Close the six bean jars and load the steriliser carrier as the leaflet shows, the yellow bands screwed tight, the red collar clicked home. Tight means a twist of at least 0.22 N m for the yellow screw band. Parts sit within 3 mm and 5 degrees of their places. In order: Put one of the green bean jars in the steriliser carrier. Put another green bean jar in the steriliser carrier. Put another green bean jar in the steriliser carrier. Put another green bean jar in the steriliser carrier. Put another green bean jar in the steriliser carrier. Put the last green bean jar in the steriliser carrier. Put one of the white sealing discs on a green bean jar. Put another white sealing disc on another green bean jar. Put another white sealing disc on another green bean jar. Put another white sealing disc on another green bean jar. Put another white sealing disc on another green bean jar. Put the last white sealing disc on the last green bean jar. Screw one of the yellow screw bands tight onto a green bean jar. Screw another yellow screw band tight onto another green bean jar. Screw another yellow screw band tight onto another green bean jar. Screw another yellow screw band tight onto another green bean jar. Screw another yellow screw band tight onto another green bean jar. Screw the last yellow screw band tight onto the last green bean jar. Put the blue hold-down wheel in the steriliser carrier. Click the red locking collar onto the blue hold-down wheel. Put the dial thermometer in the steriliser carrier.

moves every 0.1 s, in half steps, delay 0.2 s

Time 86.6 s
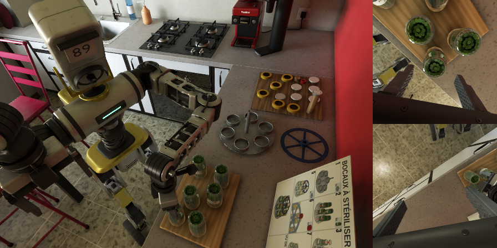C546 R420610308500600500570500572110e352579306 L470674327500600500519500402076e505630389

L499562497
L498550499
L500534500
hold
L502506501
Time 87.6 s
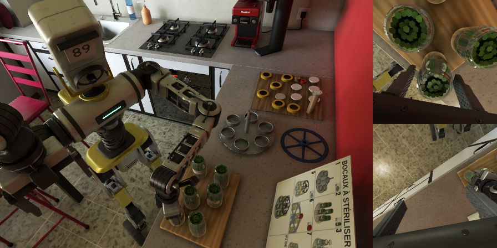C546 R420610308500600500570500572110e352579306 L470690327500600500518500402057e504638390

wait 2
L500466500e501476496
L500430500e502460494
L499402497e502444494
L499392502
L505394504
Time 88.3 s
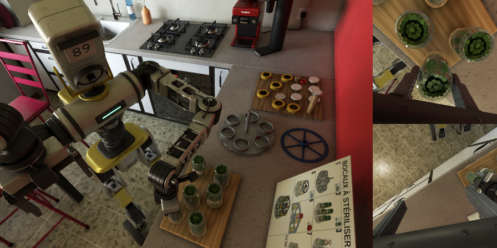C546 R420610308500600500570500572110e352578306 L470675326500600500518500402057e505631389

L514410514e507438509
L535444536e531452541
L558472560e548480562
L571492576e556496581
L574498584e553486593
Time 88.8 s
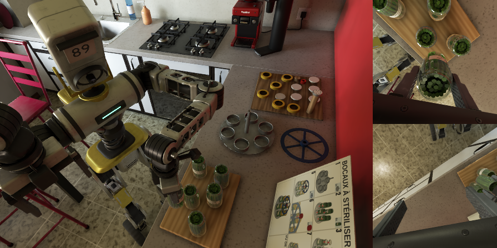C546 R420610308500600500570500572110e352578306 L477659334500600500518499402057e511619396

L573498586e548488599
L571498587e540496600
L568500588
L567500590
L566498589
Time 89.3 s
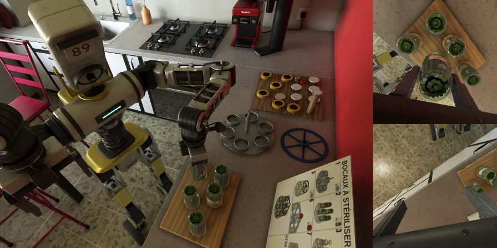C546 R420610308500600500570500572110e352579306 L498659359500600500518499402057e522618423

L562500592
L560504593
L560510593
L555518593e484510604
L553524593e477508601
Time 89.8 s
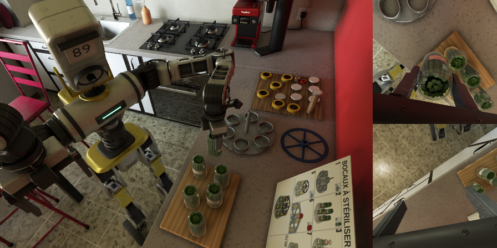C546 R420610308500600500570500572110e352579306 L513660381500600500518500402057e524622451

L551528594
L548528595
L547528597
L545526598
L542526599
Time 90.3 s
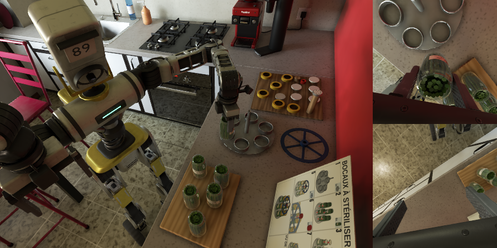C546 R420610308500600500570500572110e352578306 L527669409500600500518500402057e515624477

L540526600
L540528600
L536526598
L530522585
L523516567
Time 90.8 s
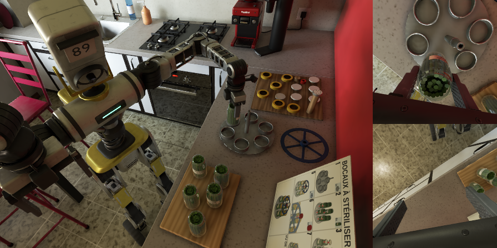C546 R420610308500600500570500572110e352578306 L537676433500600500518500402057e500624495

L512508539
hold
hold
hold
hold
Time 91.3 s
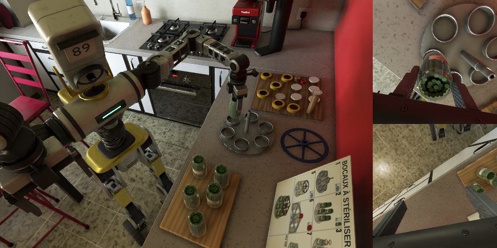C546 R420610308500600500570500572110e352578306 L540678442500600500518500402057e495623499

L496520500
L490542503
L490544503
L495534502
L497528501
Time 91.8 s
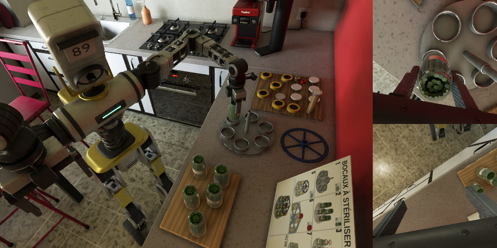C546 R420610308500600500570500572110e352578306 L538686443500600500518500402057e495623499

L498526499
L498524499
L500522500
L500514500
hold
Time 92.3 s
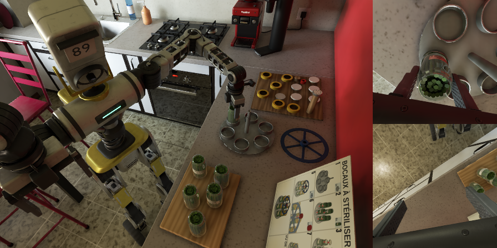C546 R420610308500600500570500572110e352578306 L538691443500600500518500402057e495622499

hold
L499494502e496506505
L500474500e493508506
L503454499
L503444497
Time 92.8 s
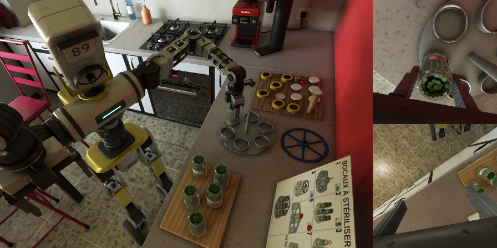C546 R420610308500600500570500572110e352579306 L538688443500600500518500402057e495623499

L505448498
L507458499
L505474498
hold
hold
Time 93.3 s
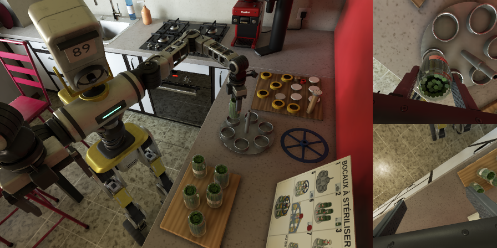C546 R420610308500600500570500572110e352578306 L539678442500600500518500402057e495623499

hold
L495518502
L491536505
L491540505
L495530502
L497524501
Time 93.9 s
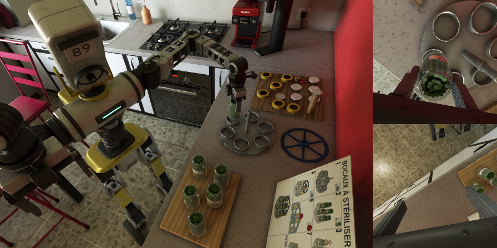C546 R420610308500600500570500572110e352578306 L539683443500600500518500402057e494623500

L500524500
L500524500
L500522500
L500512500
hold
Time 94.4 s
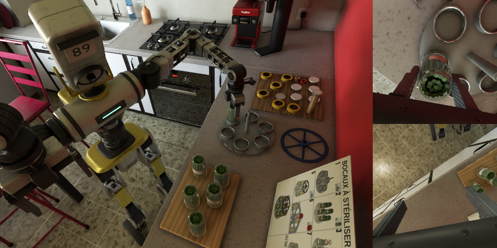C546 R420610308500600500570500572110e352578306 L538691443500600500518500402057e495623499

hold
L500504500500500500516
hold
hold
hold
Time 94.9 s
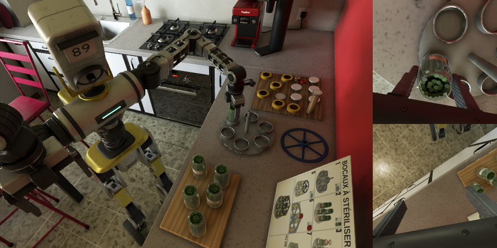C546 R420610308500600500570500572110e352578306 L538692443500600500518500402073e495623499

L500496500
L500470500
L499440497500500500503
L498428488
L499436471
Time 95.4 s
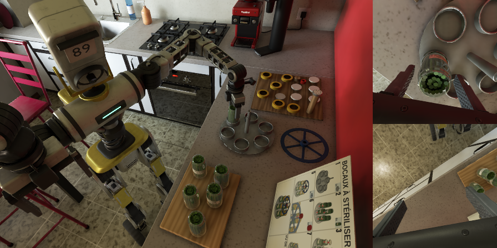C546 R420610308500600500570500572110e352578306 L538686443500600500518500402076e494623500

L496460440500502500500
L494482413500504500500
L486494400499506502500
L479496397500506500500
L472496398500506500500
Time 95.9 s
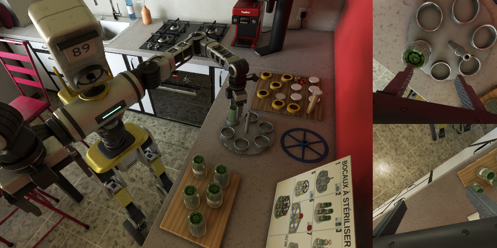C546 R420610308500600500570500572110e352578306 L537676426500600500516500401076e505625491

Re500500500 L465496400500506500500e551504428
L456498405500506500500
L449496408500506500500
L440498413499508502500
L431498419497508501500
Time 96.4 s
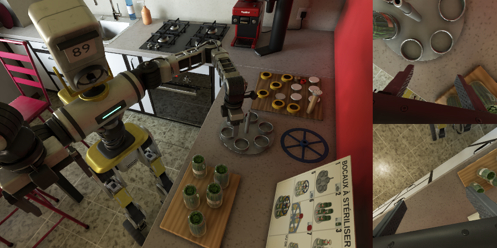C546 R420610308500600500570500572110e352578306 L526675400500600501511501401076e518626471

L425498424498506499500
L421496429500506500500e520500418
L416496436500506500500e516492418
L415496442500506500500e511494420
L424498454
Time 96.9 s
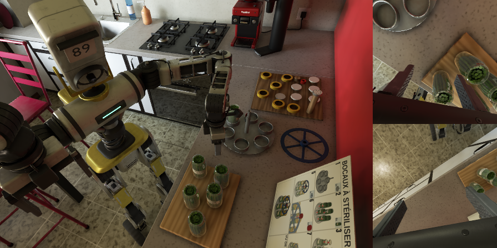C546 R420610308500600500570500572110e352578306 L506674380500600500504500400076e524627449

L440498467499504502500
L465498484
L487500495
hold
hold
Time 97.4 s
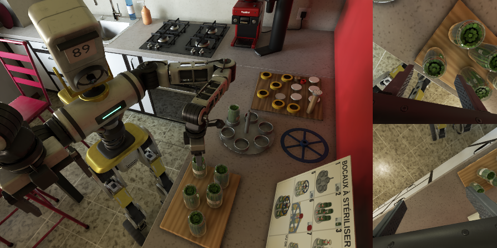C546 R420610308500600500570500572110e352579306 L493674372500600500502500400076e525627437

L500522500
L500546500
L499562502
L499562502
L498550499
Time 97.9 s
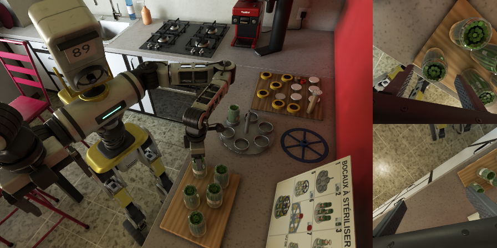C546 R420610308500600500570500572110e352579306 L493682372500600500502500400076e525631437

L500534500
L500516500
hold
L500500500
L500500500500500500468
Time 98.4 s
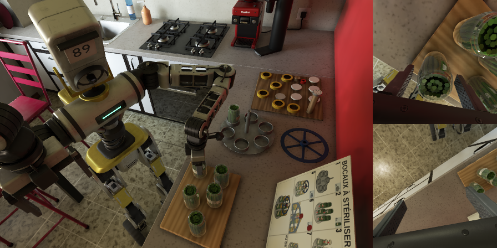C546 R420610308500600500570500572110e352579306 L493690372500600500502500400076e524634438

hold
hold
hold
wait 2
L511470504
L528442511
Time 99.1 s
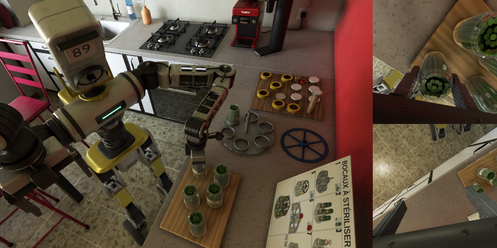C546 R420610308500600500570500572110e352579306 L493690372500600500502500400057e524634438

L551430523
L572434535
L582444548e495470576
L584456560e489478580
L578466570e485484580
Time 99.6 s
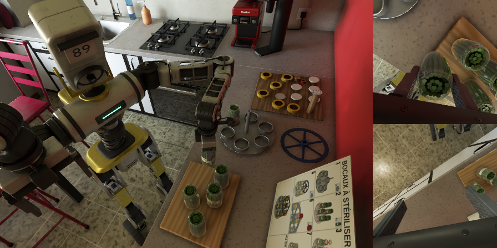C546 R420610308500600500570500572110e352578306 L510673382499600500502500400057e524627450

L569468580
L560468587
L548468595
L535468600
L524470602
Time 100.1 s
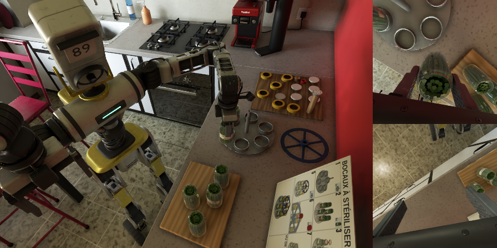C546 R420610308500600500570500572110e352578306 L525666402500600500502500400057e517624472

L514474590
L506480571
L501488539
hold
hold
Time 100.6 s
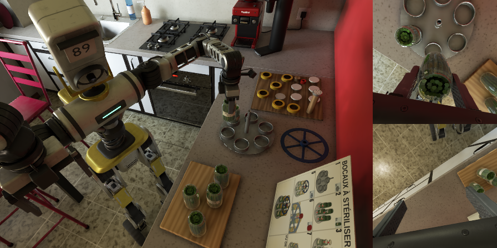C546 R420610308500600500570500572110e352578306 L528660422500600500502500400057e506624489

hold
L500526500
L500554500
L500576500
L500582500
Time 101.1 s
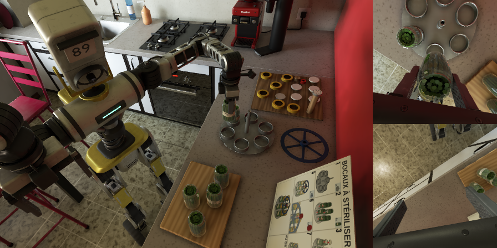C546 R420610308500600500570500572110e352578306 L528666422500600500502500400057e506624489

L500578500
L500568500
L500552500
L500538500
L500530500
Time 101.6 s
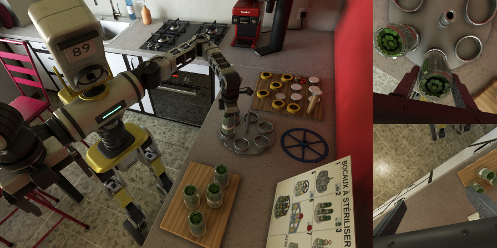C546 R420610308500600500570500572110e352578306 L529686422500600500502500400057e505625490

L500530500
L498518499
hold
hold
hold
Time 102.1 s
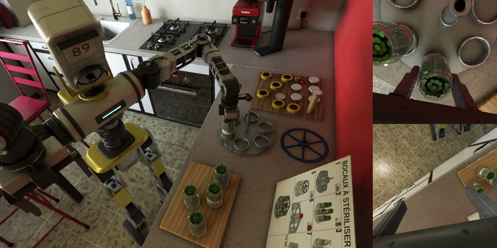C546 R420610308500600500570500572110e352578306 L529691422500600500502500400057e506626490

L499504502500500500516
hold
hold
L500500500
L500482500
L500450500
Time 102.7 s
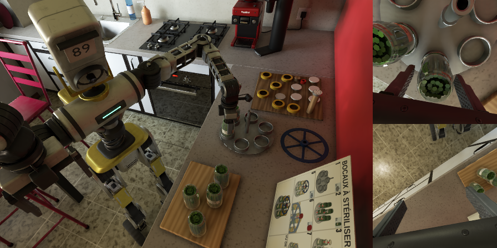C546 R420610308500600500570500572110e352578306 L529692422500600500502500400073e505626490

L499430491500502500503
L497430475
L490448449500504500500
Re500500500 L486472417500508500500e550502434
L479490397500512500500
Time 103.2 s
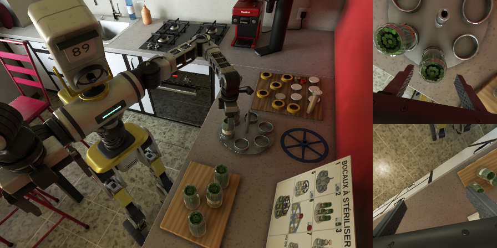C546 R420610308500600500570500572110e352578306 L528678419500600500501500400076e508626486

L475494391500512500500
L468498392500512500500
L463496394500512500500
L456496396498512499500
L450496398498512499500
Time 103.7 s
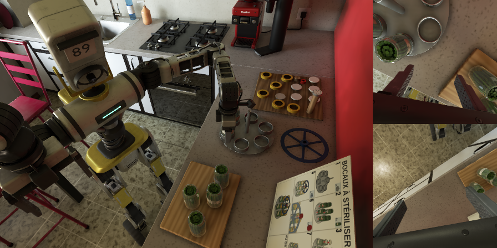C546 R420610308500600500570500572110e352578306 L521675392500600500490500400076e522627461

L447496401500512500500e513496398
L441496405500512500500e504494394
L436496407498512499500e496494397
L432498412497512501500e488498400
L428496415499512502500e482498405
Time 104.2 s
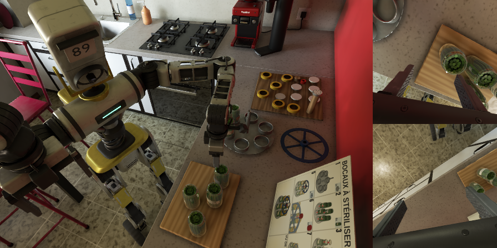C546 R420610308500600500570500572110e352578306 L507674365500600501479501402076e524626432

L423496419500512500500e473500401
L425498429498510499500e469496410
L433498441498510499500
L455498462
L479498483
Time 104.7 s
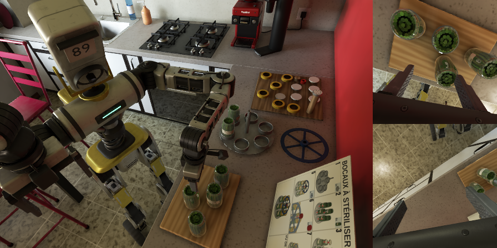C546 R420610308500600500570500572110e352578306 L487673343500600500468500405076e518625408

hold
hold
hold
L502524501
L502550501
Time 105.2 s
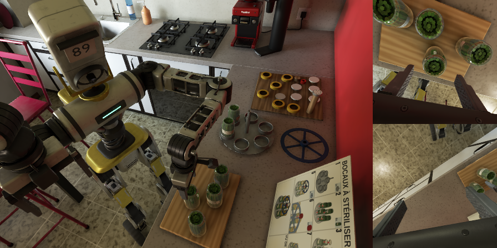C546 R420610308500600500570500572110e352578306 L484673341500600500468500405076e516625405

L502566501
L502564501
L502552501
L502534501
L500516500
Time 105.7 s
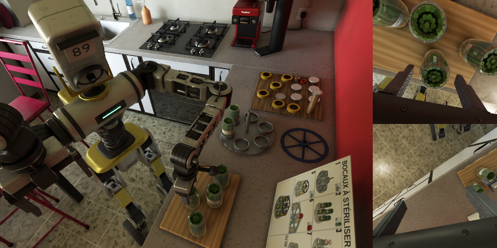C546 R420610308500600500570500572110e352578306 L484687341500600500468500405076e516633406

hold
hold
L500500500500500500468
hold
hold
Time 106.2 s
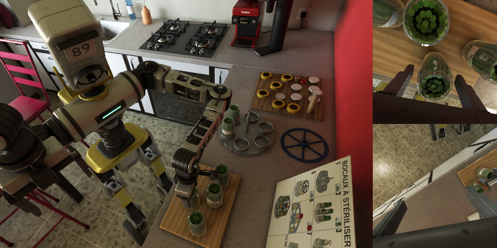C546 R420610308500600500570500572110e352578306 L484690341500600500468500405076e516634406

hold
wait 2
L501466503
L505430504e507458505
L509400506
L509390510
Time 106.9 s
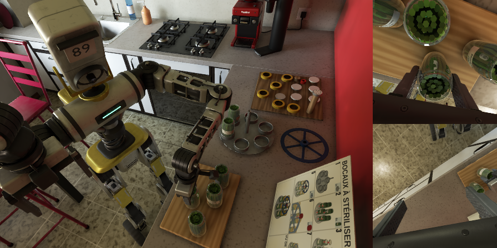C546 R420610308500600500570500572110e352578306 L485686341500600500468500405057e517630406

L515396517
L524414527
L543446548
L561476568
L572494578
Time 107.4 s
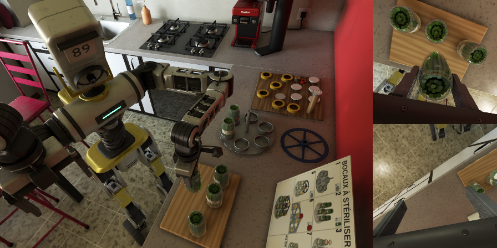C546 R420610308500600500570500572110e352578306 L489661346500600500467500405057e519620413

L575498582e522504595
L577498583e515500601
L577498583
L576500584
L577500583
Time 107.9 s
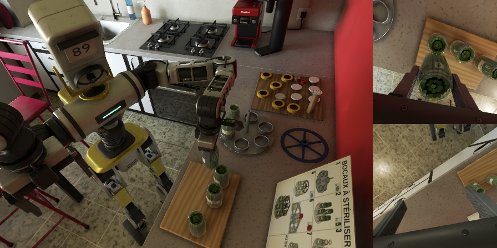C546 R420610308500600500570500572110e352579306 L509659367500600499468500405057e525621439

L577500583
L577502583
L574502584
L573502581
L564500571
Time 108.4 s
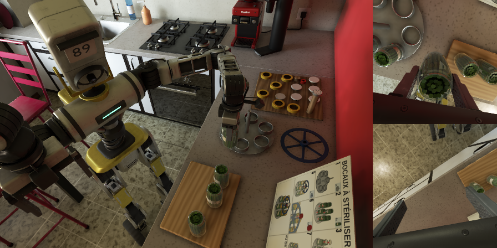C546 R420610308500600500570500572110e352578306 L529660390500600500468500405057e522623461

L551500555
L529500531
hold
hold
hold
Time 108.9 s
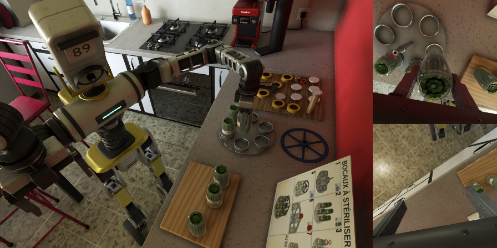C546 R420610308500600500570500572110e352578306 L542661404500600500468500405057e518624470

hold
L500498500
L500512500
L500536500e495504507
L498562499e496508509
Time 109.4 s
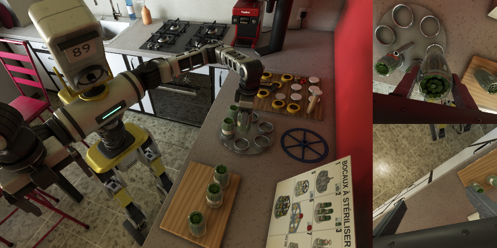C546 R420610308500600500570500572110e352578306 L542662404500600500468500405057e518624470

L498580499e494516509
L500584500e498516506
L499572502
L500554500
L498542499
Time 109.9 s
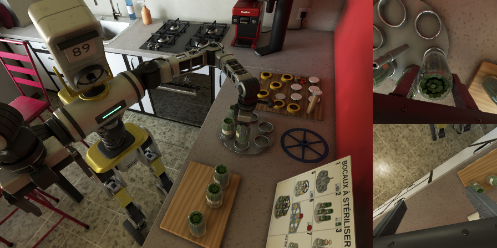C546 R420610308500600500570500572110e352578306 L542681404500600500468500405057e517628472

L500534500
L500532500
L500524500
hold
hold
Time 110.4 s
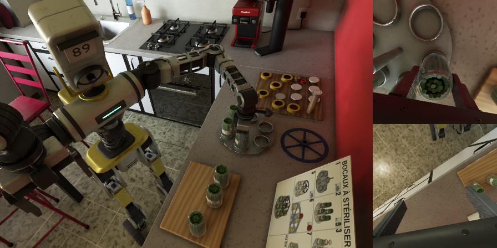C546 R420610308500600500570500572110e352578306 L542691404500600500468500405057e517630472

L500500500
hold
L500502500500500500515
hold
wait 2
L500484500
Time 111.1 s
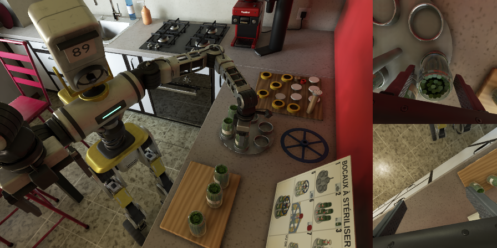C546 R420610308500600500570500572110e352578306 L542692404500600500468500405072e517630472

L500456500
L497434497500498500504
L492428488500496500500
L480444468499486502500
L463468442501474503500
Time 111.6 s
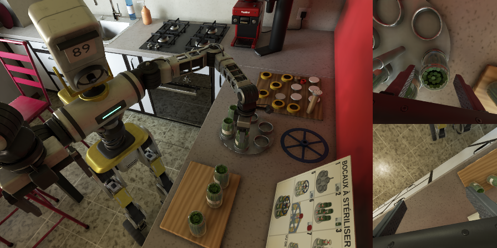C546 R420610308500600500570500572110e352578306 L541682403500600500469500405076e518628471

L451486422502466501500e524498434
L448494414500462500500e523498427
L446496414500460500500e520496424
L444496415500460500500
L444494413500460500500
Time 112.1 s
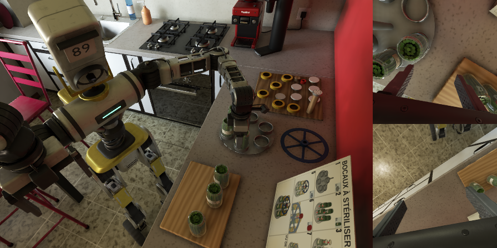C546 R420610308500600500570500572110e352578306 L530675386500600500495500400076e523627455

L446494414500460500500
L451496422500464500500
L460496434498470499500
L472498456498480499500
L489498480
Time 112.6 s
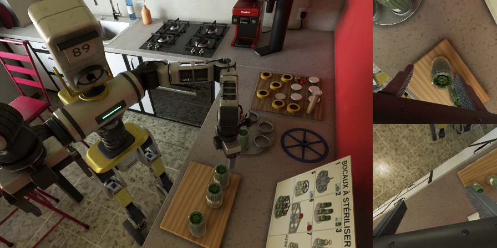C546 R420610308500600500570500572110e352578306 L517674364500600501529501404076e524627433

L497500497
hold
hold
L500524500
L500548500
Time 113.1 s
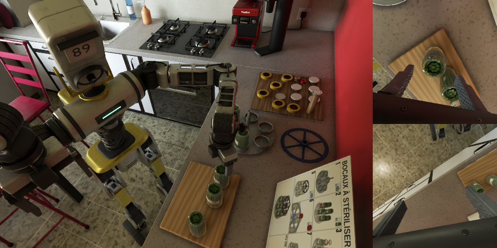C546 R420610308500600500570500572110e352578306 L514673360500600500535500406076e524627431

L499564502e500520506
L497562501
L497550501
L498534499
L500518500
